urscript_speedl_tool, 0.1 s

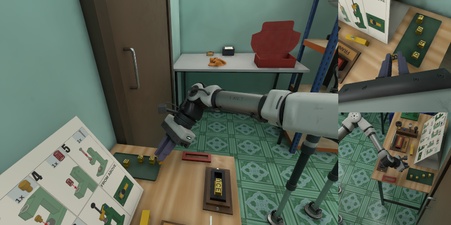R -52 398 425, -60 75 -28, -45 -2 89, 15. Base. Camera 491, -3 50 87, 100 6 0

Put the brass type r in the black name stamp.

speedl(in_tool([-0.114, -0.203, -0.109, 0.90, -0.07, -0.92]), a=5)
rq_move(255)
set_base([0.000, 0.000, 0.00])
